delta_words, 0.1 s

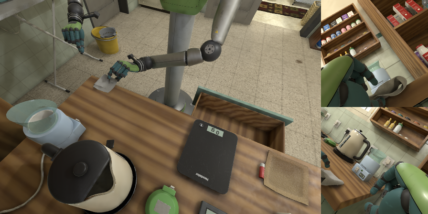R -369 438 613, 12 74 -66, 13 -67 -73, 7, tips 15 31 124, 16 63 125, 6 44 74, -10 40 66, -21 39 60. L -216 509 493, -62 34 -71, 23 94 25, 14, tips 15 -27 125, 15 -68 125, 6 -43 74, -10 -40 66, -22 -39 60. Camera 1388, 2 83 55, 100 -2 0

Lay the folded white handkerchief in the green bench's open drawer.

Rt500499500i499501500m500500500r500500499l499500500 L right 1 up 1 away 2 close 8t500495500i500504500m500500500r500501500l500500500
